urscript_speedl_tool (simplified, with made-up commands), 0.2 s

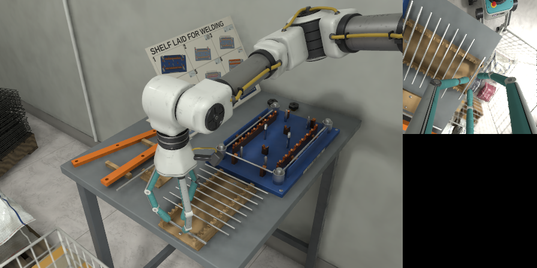R -64 591 572, 0 100 0, -63 0 -78, 31, tips 0 -9 200, 25 14 200, -25 14 200. Base. Camera 640, -2 55 84, 100 3 0

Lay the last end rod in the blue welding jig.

speedl(in_tool([0.000, 0.002, 0.055, 0.00, 0.00, 0.00]), a=5)
rq_move(210)
set_thumb([0.000, 0.000, 0.000])
set_index([0.000, 0.000, 0.000])
set_middle([0.000, 0.000, 0.000])
set_base([0.000, 0.000, 0.00])
